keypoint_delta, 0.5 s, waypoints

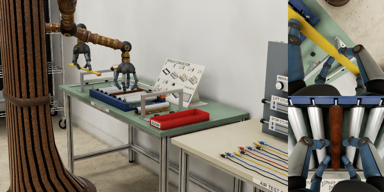R -124 676 2938, 0 100 0, 19 0 98, 65, tips 0 -42 179, 42 0 179, 0 42 179, -42 0 179. L -460 576 3180, 0 100 0, -83 0 -55, 23, tips 0 23 178, 132 0 169, 0 -19 178, -130 0 170. Base. Camera 1568, 0 24 97, 100 0 0

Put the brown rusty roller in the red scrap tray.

R499530499499500496501500505t500500500i500500500m500500500r500500500 L500500500513499508488499491t500470480i492500505m500542466r508500504 B500500500
